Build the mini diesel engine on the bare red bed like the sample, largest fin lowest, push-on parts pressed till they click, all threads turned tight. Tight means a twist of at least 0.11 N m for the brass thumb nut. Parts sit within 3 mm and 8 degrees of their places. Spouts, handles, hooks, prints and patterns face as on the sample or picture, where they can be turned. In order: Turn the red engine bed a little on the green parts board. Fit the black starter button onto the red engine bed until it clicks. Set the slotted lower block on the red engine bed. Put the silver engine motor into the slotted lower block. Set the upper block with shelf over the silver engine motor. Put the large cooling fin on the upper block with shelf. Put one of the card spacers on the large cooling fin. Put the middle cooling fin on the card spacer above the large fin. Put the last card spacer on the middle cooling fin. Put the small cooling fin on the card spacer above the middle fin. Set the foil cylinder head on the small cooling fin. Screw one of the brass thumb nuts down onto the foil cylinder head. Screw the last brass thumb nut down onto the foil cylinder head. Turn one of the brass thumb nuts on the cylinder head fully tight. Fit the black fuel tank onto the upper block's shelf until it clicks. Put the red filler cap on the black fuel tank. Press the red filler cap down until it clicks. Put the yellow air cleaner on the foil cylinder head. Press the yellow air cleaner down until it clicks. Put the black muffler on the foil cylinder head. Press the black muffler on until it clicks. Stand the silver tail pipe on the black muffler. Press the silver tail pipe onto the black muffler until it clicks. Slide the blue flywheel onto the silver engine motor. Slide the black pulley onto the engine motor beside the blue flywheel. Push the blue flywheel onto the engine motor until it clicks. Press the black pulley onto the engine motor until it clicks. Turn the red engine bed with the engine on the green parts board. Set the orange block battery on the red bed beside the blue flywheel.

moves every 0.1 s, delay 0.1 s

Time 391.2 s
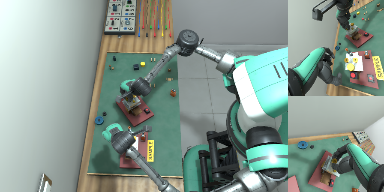C556 R476753422499600500444500583011t514533624i524559625m506559624r490542556l478542551e545708467 L471745363501600500548499412038t515490614i515417615m506457574r490459566l478461560e540730294

Ri498491497r500501500
R500498499t504514496i497490497m500494498
Rt504517494i497489496
Rt504519493i497488495m500492497
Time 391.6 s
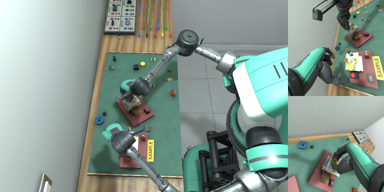C556 R476752422500600500444500583012t515533624i523559625m506559625r490543556l478542551e545708467 L471745363501600500548499412038t515490614i515417615m506457574r490459566l478461560e540730294

Ri498487495
Rt503513496i499491497m500494498
R500499499500497501500t501504499i500497499m500498499
R500498499500490500500t500499500i499501500m500501500
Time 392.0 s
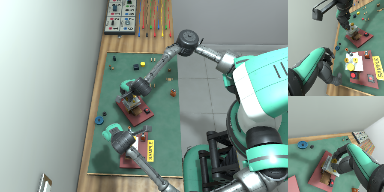C556 R476752422499600500443500582012t515532624i524559625m506560625r490543556l478542551e545708467 L471745363501600500548499412038t515490614i515417615m506457574r490459566l478461560e540730294

R500498500500471500500t500499500i499502500m500502500
R500498500500453500500t500498500i499502500m500502500
R501498501500444500500i500501500e528506541
R501498501500443500500
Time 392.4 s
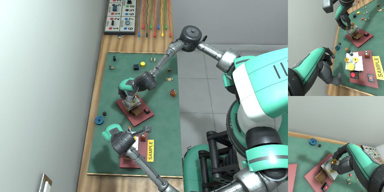C556 R476752422499600500408499539017t515530624i523562626m506563625r490543556l478542551e553710479 L471745362501600500548500412038t515490614i515417615m506457574r490459566l478461560e540730294

R501498500499443500500
R500499500499444500500t500501500i500501500r500499501l500499501e521511523
R500500501499445500500
R500500501500447501500r500500501l500500501
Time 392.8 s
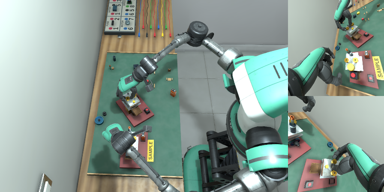C556 R476751422499600501408499462017t515530624i523563626m506563625r490542557l478541551e561714489 L471745363501600500548500412038t515490614i515417615m506457574r490459566l478461560e540730294

R500501500500447500500
R499501500499446500500
R499501500499445500500e478509479
R499501500500444500500
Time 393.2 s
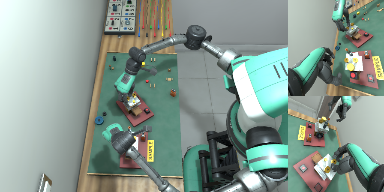C556 R476751422498600500459499409018t515530624i523563626m506563625r490543557l477542552e556719485 L471745363501600500548499412038t515490614i515417615m506457574r490459566l478461560e540730294

R500501499500443500500
R501502499500443500500
R501501499500460500500
R501500499501482500500
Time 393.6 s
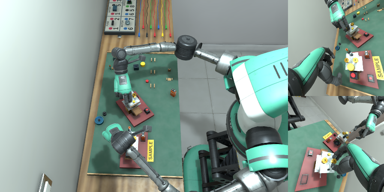C556 R476752422498600498529498404018t516530624i523563626m506563625r490543557l477542552e544720468 L471746362501600500548499412038t515490614i515417615m506457574r490459566l478461560e540730294

hold
hold
Rt499502499
hold
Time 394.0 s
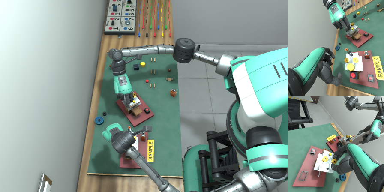C556 R476752422497600499532500405018t515530624i523563626m506563625r490543557l477542552e544720466 L471745363501600500548499412038t515490614i515417615m506457574r490459566l478461560e540730294

Rt500500501i500495500m500496500r500498509l501497508
Rt500499501m500495500
R501500500i500495500m500495500l501498506
R501500500500501499500t501507498i500498499m500499499r500500501
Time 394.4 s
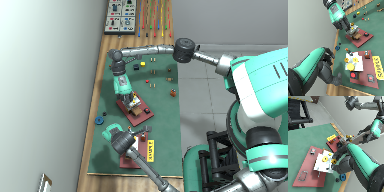C556 R476752422497600499532500405015t515529625i524560626m506559626r490541566l478539559e543719466 L471745362501600500548499412038t515490614i515417615m506457574r490459566l478461560e540730294

R500500501500503499500t502516495i499495497m499497497r500500497l501501498e503497503
R500500501500504500500t502523492i498492496m499493496
R501499500500512501500t502520493r500500497l501501497
R501499500500531500500t502519494i498489497m500492497r500500497
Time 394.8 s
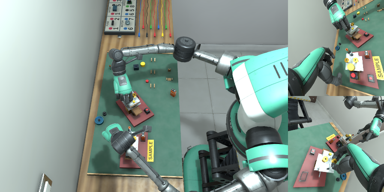C556 R476753422498600499524500403012t515533624i523560625m506559624r490541563l479540557e545719469 L471746363501600500548499412038t515490614i515417615m506457574r490459566l478461560e540730294

R500499500500548500500l500500498
R500499500499556500500t502519493r500500497l500500498e534497544
R501499500499556500500l500500498
R501499500499555500500r500501497l500501498
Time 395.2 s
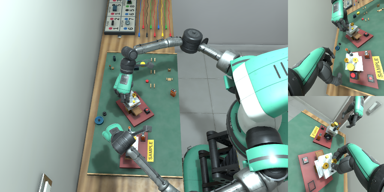C556 R476752422498600500454499411011t514533624i523559626m506559625r490541560l479540554e557718485 L471745363501600500548499412038t515490614i515417615m506457574r490459566l478461560e540730294

R500499499499553501500
R501499499500552501500r500501498l500501498
R501499499500552500500e500486498
R500499500500554499500
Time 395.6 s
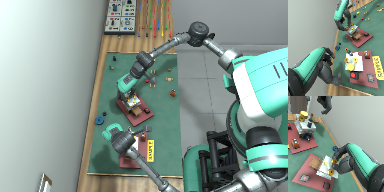C556 R476752422498600500406498465011t513533623i523559626m506560625r490542557l478541552e561714489 L471745363501600500548499412038t515490614i515417615m506457574r490459566l478461560e540730294

R500499500500556500500t505519494m500490496r500501499l500501499e483485481
R500499500500558500500
R500499500500558500500e472487464
R500499499501558499500
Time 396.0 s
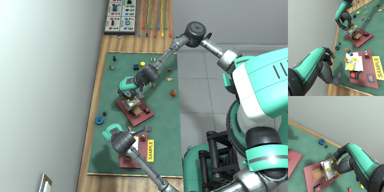C556 R476752422499600499409499542012t514532624i523559626m507559625r490542556l478542551e553709479 L471745363501600500548499412038t515490614i515417615m506457574r490459566l478461560e540730294

R501499499501556499500
R501500499501538499500
hold
hold
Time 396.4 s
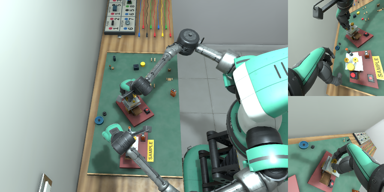C556 R476752422499600499443500582012t514532624i523559626m507559625r490542556l478542551e546708468 L471746362501600500548499412038t515490614i515417615m506457574r490459566l478461560e540730294

R501499500500501499500
hold
hold
R501499499500497500500t503516495i499492497m499493497
